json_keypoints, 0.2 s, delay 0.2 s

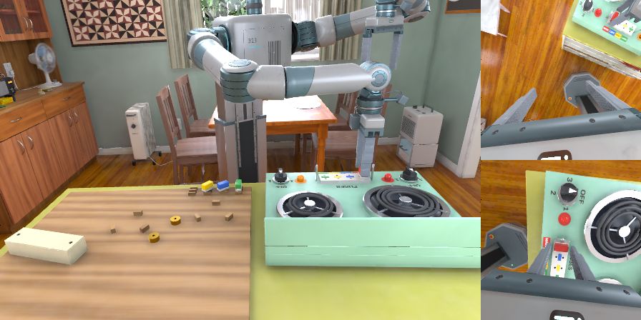R 672 -14 101, 1 0 -100, 83 -55 1, 49. L 459 264 329, 0 0 -100, 0 -100 0, 128. Base. Camera 1249 -691 507, -82 41 -40, 47 88 -5
{"right": {"points": [671.2, -13.2, 221.0, 643.3, 5.4, 100.8, 700.4, -32.5, 101.2]}, "left": {"points": [459.6, 263.6, 449.0, 459.3, 189.5, 329.1, 459.3, 337.5, 329.0]}, "base": [0.0, 0.0, 0.000]}

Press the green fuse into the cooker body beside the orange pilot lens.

{"right": {"points": [631.5, -64.0, 254.5, 603.5, -45.8, 134.2, 661.0, -83.1, 134.7]}, "left": {"points": [459.3, 263.5, 449.0, 459.2, 189.5, 329.1, 459.2, 337.5, 329.0]}, "base": [-0.1, 0.2, 0.000]}
